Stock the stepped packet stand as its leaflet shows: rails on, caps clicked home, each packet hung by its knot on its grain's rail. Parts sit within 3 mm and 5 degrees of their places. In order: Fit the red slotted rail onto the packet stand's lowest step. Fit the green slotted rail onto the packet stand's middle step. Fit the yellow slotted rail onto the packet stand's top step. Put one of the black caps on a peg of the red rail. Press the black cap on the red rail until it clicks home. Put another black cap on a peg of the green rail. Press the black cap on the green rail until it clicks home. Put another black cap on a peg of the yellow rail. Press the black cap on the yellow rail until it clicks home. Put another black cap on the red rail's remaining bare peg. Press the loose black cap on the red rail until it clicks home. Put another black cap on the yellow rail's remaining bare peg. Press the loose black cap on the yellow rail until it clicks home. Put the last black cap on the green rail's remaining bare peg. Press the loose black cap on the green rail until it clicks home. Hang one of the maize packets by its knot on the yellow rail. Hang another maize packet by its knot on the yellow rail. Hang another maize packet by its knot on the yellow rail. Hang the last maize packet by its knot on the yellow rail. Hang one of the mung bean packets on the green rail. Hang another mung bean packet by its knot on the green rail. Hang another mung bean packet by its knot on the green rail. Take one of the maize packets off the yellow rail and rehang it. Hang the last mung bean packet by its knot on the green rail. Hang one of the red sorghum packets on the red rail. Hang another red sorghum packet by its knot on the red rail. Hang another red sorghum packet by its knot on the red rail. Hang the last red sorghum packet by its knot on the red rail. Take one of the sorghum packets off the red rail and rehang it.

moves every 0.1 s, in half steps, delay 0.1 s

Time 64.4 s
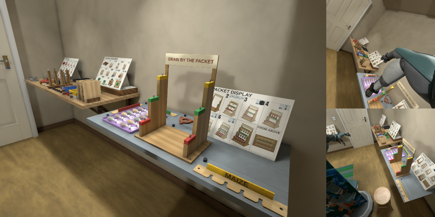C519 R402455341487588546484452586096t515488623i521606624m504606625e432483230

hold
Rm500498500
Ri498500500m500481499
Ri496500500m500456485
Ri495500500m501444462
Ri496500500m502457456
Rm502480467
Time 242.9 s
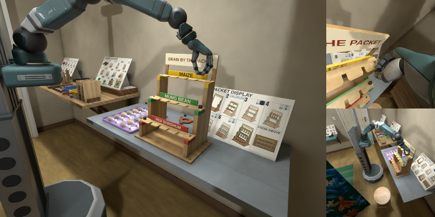C519 R543517431501600506599500485008t515536623i524559625m506559625e427443434

B509500499
B508500499
B508500499
B507500499
B506500500
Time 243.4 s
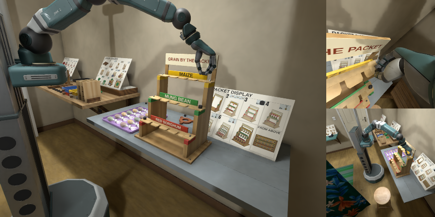C519 R547517432501600506599500484008t515536623i524559625m506559625e431443436

B505500500
B504500500
B503500500
B503500500
hold
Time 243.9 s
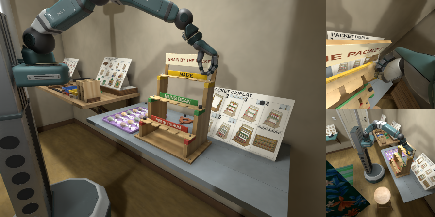C519 R549517433501600506599500484008t515536623i524559625m506559625e433443437

hold
hold
B502500500
B503500499
B504500499
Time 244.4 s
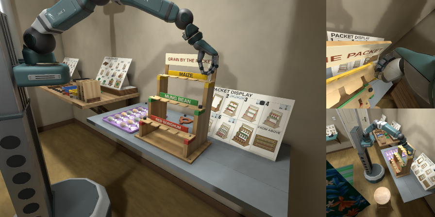C519 R549517434501600506599500484008t515536623i524559625m506559625e434443438

B504500500
B504500500
B505500499
B505500499
B505500499
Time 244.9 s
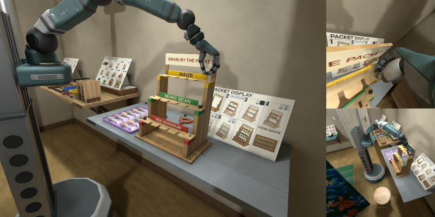C519 R551517435501600506599500484008t515536623i524559625m506559625e436443439

B504500500
B504500500
hold
B502500500
hold
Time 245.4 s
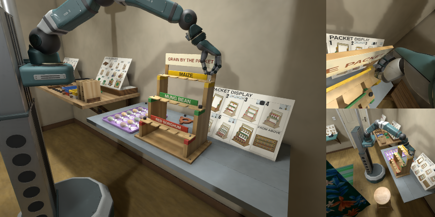C519 R553517435501600506599500484008t515536623i524559625m506559625e438443440

hold
hold
hold
hold
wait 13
R506512492501502501500
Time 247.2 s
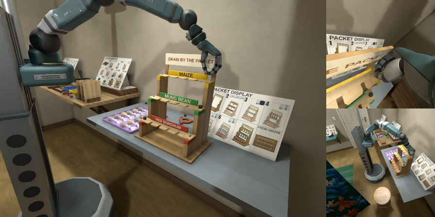C519 R553517436501600506599500484008t515536623i524559625m506559625e438443440

R509524483
R506528486501502501500
R501522493
R499512499500500500500
hold
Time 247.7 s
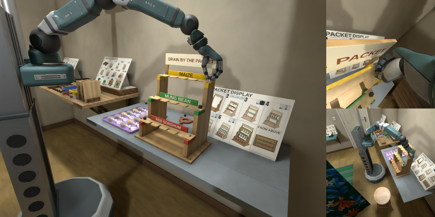C519 R554522433501600507598501482008t515536623i524559625m506559624e440446439

hold
hold
hold
hold
R500500500t501510497i499495499m500495498
R500502500t500501500i500499500m500499500
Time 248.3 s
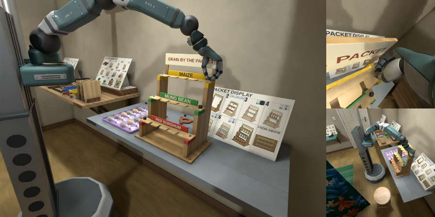C519 R554523433500600507598501482008t515536623i524559625m506559624e440446439

Rt500498500i500502500m500502500
Rt500496500i500504500m500504500
R501490499
R503478497i500502500
R496476496t500498500
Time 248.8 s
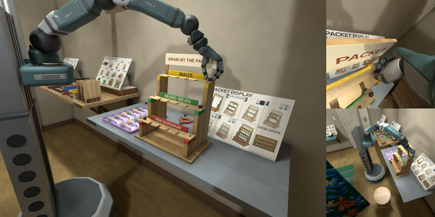C519 R555522433500600507598501482016t515532624i524563625m506563625e440446439

R484482496t500498500i500501500
R480494494500500500500m500501500
R480504494t500498500
R489512497i500501500
R496516499500500500500
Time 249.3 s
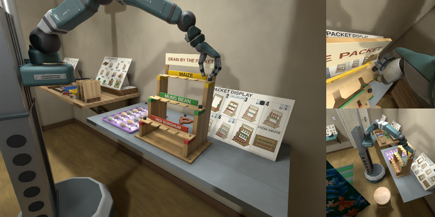C519 R551519432501600506598501482020t514530624i524564625m506565625e437442439

R500520500
R500526500
Rt501500501
Ri500502501
Ri500503501
Ri500503502
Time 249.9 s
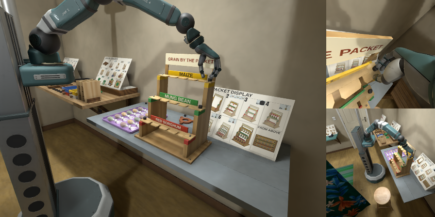C519 R551520432503600506598498482020t515529625i524563624m506565625e437442439

Ri500504502
R497514500
R497504500i501505502
R500496500
R501486499
R500470500
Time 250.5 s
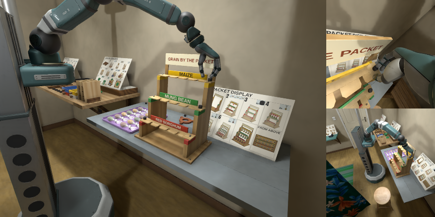C519 R551520432501600506598500482022t515529625i524567627m506565625e437442439

R497454500t500495500i500503499m500505501
R490428499501504501500
R483406500504506501500m500504500
R481394521506504500500
R486400551506500500500
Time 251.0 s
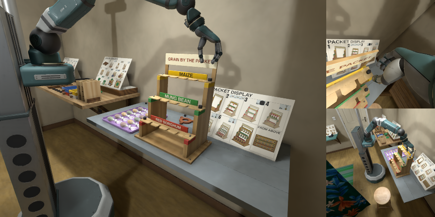C519 R548501432501600508598501479030t515524625i524570626m506569625e433436439

R494430585507496501500
R501464612506490503500
R505496624504486504500
R502520627503484506500
R496538624503484506500
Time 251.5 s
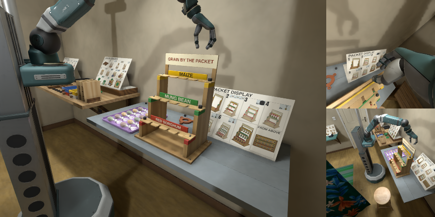C519 R548489459498599513599504487031t515524625i524570626m506569625e431433447

R489550620501484507500
R484558614501484507500
R480566613501486507500
R475568609501486507500
R471568607500484506500
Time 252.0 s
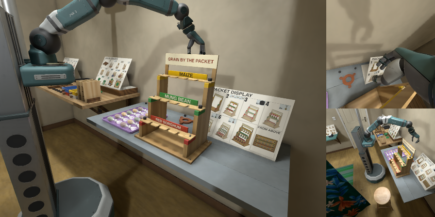C519 R544504490489599513599511501031t515524625i524570626m506569625e434439459

R468566607500484506500
R465562607500484506500
R467554603500484503500
R467546595501486501500
R473534572501490501500
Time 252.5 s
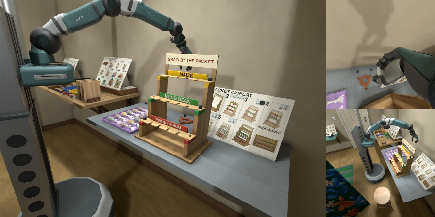C519 R535521518483598510598515516031t515524625i524570626m506569625e436447471

R480524548501494501500
R491510525
R497502508500498500500
hold
hold
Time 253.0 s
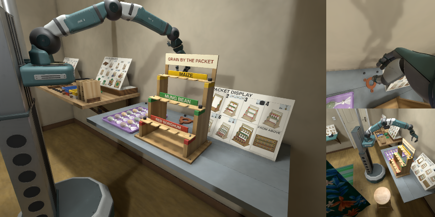C519 R532525527482598509597516521031t515524625i524570626m506569625e436450476

R499502501
R500508500e500508500
R500520500e500520500
R500534500e500534500
R500546500e500542500
R500552500e501544501
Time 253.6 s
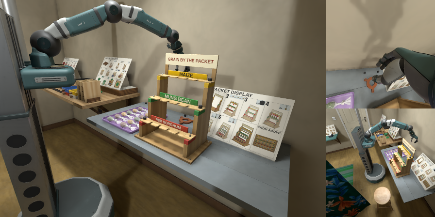C519 R532530527482598509597516521031t515524625i524570626m506569625e436454477

R500544500e500540500
R500540500e500540500
R500538500e500540500
R500538500e500540500
R500538500e500540500
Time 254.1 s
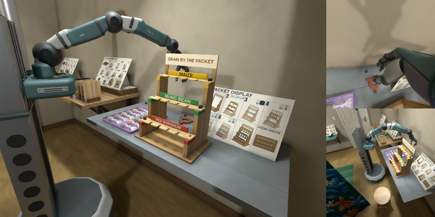C519 R532542527482598509597516521031t515524625i524570626m506569625e436465477

R499540499e500540500
R499540499e500540500
R500538500e500542500
R500530500e499540499
R500516500
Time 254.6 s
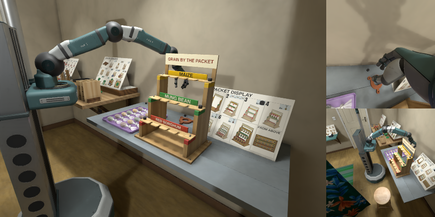C519 R532553527482598509597516521031t515524625i524570626m506569625e436477477

hold
hold
hold
hold
R500504500
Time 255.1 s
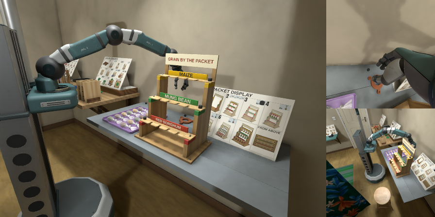C519 R532555527482598509597516521031t515524625i524570626m506569625e436479477

R504516501
R510534507501502499500
R514560511503502497500
R517582514504502493500
R521600516507502490500
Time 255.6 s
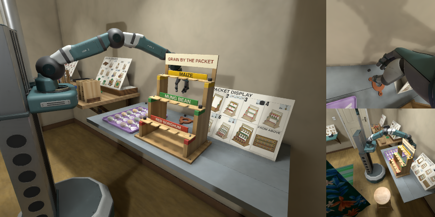C519 R534563528483598510597515520031t515524625i524570626m506569625e438484478

R524608513507502487500
R535598504506500486500
R545578497506500486500
R542556495503500489500
R533536493500500492500
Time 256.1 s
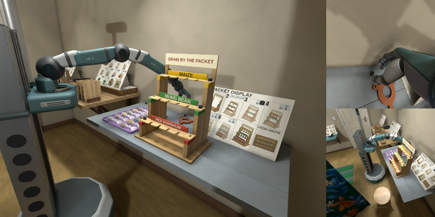C519 R543588531493599515598504520031t515524625i524570626m506569625e444503480

R517516494
R507504496
R501500499501500499500
hold
hold
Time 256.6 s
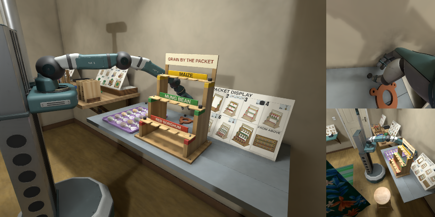C519 R547593530497599516598500520031t515524625i524570626m506569625e445510479

R501514501t500502500i500499500
R501532504501502499500t500507498i499496499m500498499
R501548504503502500500t500503500i500496500m500497500
R500552506t500506499i499497500m500498500
R500546506t500502501i500496501m500497501
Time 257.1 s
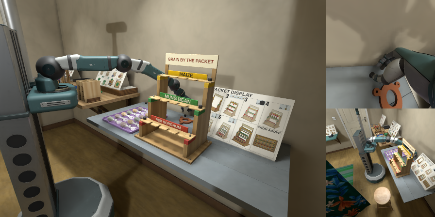C519 R547599530497599517598500519024t515528624i524567625m506568625e446516480

R501534504501500499500t500503500i500495500m500496500
R500518503t500503500i500494499m500495500
Rt500504500i500493499m500495500
Rt500504500i500494500m500495500
Rt500499500i500500501m500495500
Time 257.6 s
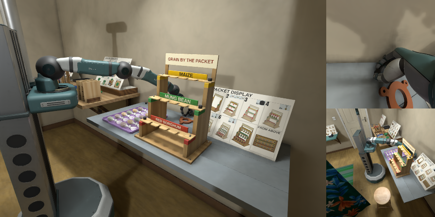C519 R547607532498598517598499519014t515532624i524561625m506562625e446523480

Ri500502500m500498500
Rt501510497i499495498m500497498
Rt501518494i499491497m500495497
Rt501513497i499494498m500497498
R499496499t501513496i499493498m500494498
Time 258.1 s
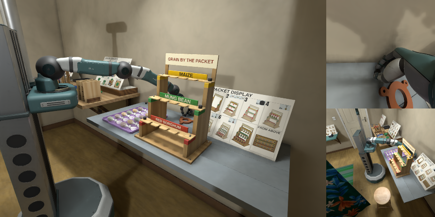C519 R547607532498598518598499519010t515534624i524559625m506560625e446523480

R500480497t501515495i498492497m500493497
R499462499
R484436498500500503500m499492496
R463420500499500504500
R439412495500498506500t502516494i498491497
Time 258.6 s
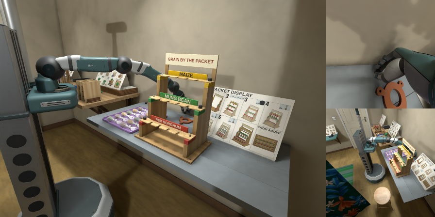C519 R546599531497598517598500519010t515535624i524558625m506560625e445513480

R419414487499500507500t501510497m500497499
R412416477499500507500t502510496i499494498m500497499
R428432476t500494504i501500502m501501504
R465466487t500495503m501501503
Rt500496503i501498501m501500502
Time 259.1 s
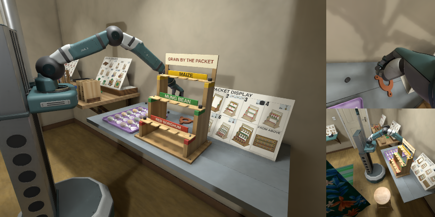C519 R527577527494598517598503519000t516545621i523554624m506553623e435478477

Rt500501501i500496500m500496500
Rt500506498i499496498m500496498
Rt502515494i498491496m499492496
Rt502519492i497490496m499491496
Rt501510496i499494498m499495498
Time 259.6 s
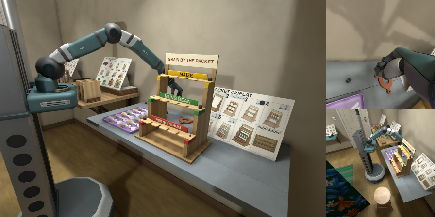C519 R526576527493598517598504519000t515543623i524551625m506551624e434477477

Rt500501500i500498500m500500501
Ri500499500
hold
Rt500501500i500501500
Rt500491502i502512503m499496495
Rt500478504i500530504m499487477
Rt498462502i495542501m499489460
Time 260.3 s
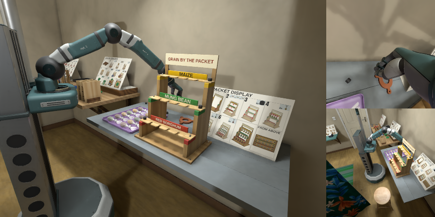C519 R526576527493598517598504519000t515541624i525553626m506550624e434477477

Rt500457498i492538497m501497458
Rt501470497i494524496m501503474
Rt501479496i494515495
Rm500502497
Rt500494498m500502497
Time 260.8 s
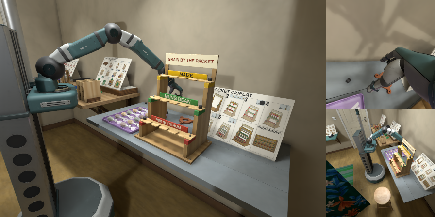C519 R526576527493598517598504519062t515494625i518600626m506542577e434477477

hold
hold
Rt500499500
hold
hold
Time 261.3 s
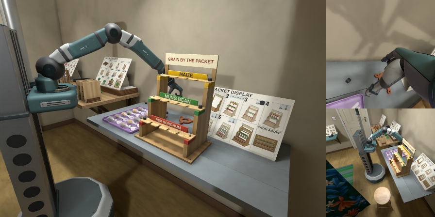C519 R526576527493598517598504519070t515488623i515601625m506544574e434477477

hold
hold
R483502508504504501500t500510501i500490500
R462504518508508503500t500512501i500489500
R433508529514512506500t500512501
R409510539520518509500t500512500i500491499
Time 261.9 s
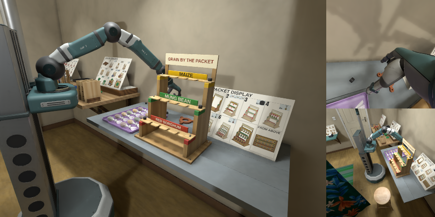C519 R522576529492598520599505516058t515495624i515593626m506544574e432475477

R394510543523520511500t500513500i500488500
R385512546524520513500t500513500i500487500
R382512549527520513500t500512500i500488500
R382510552527518513500t500511500i500490500
R382510552528518514500t500509500i500495500
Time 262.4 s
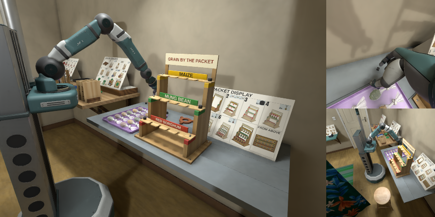C519 R493579541489590543599512500032t515513624i515577625m506544574e421465482

R381510550530518516500t500508500i500496500
R380508549528516517500t500503499i500494499m500500499
R380506549530514519500t500502500i500498500m500500501
R380500546531514520500t500505499i500494499m500500499
R380498543531514520500t501513497i501488497m500500497
